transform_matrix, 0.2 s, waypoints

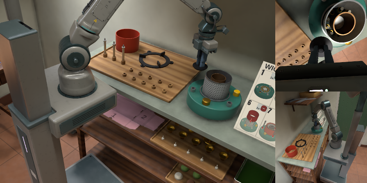R 500 -303 198, 0 0 -100, -36 -93 1, 15. Base. Camera -450 -823 786, 59 55 -59, 71 -71 4
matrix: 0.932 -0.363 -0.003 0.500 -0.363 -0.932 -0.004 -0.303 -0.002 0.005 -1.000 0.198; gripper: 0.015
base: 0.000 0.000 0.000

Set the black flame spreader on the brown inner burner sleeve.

matrix: 0.932 -0.362 0.002 0.519 -0.362 -0.932 0.002 -0.357 0.001 -0.002 -1.000 0.204; gripper: 0.010
